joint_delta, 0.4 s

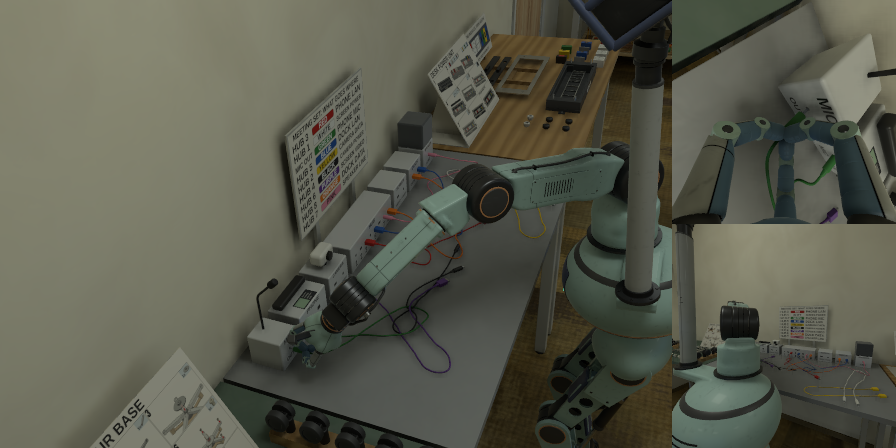R joints -47 71 48 133 -42 -40, 592 492 845, 57 -3 -82, 38 -88 29, 1, tips 0 -7 134, 6 4 130, -8 8 134. Torso joints 303. Base. Camera -65 1486 1977, 40 -73 -55, -90 -42 -9

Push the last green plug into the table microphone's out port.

R501504491504498495499t500509493i495496496m510491491
